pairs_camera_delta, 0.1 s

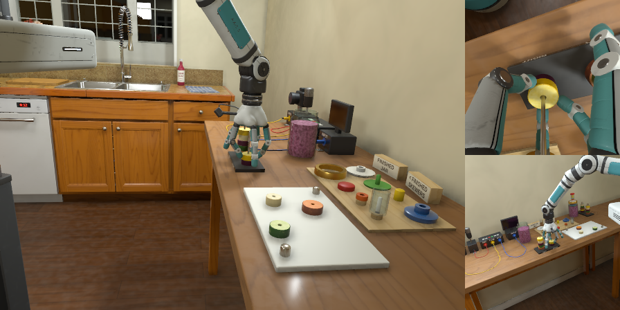R 48 -6 1018, -6 95 29, 89 -8 44, 40, tips 0 -27 146, 92 -30 144, 17 24 146, -17 23 147, -90 -29 145. Camera 341, 5 -95 -30

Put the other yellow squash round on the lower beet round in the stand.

position x=+2 y=-27 z=-8 grip=+1 thumb thumb_x=+0 thumb_y=-1 thumb_z=+0 index index_x=+0 index_y=+0 index_z=+0 middle middle_x=+1 middle_y=+0 middle_z=+0 ring ring_x=+1 ring_y=-1 ring_z=-1 little little_x=-1 little_y=+0 little_z=+0
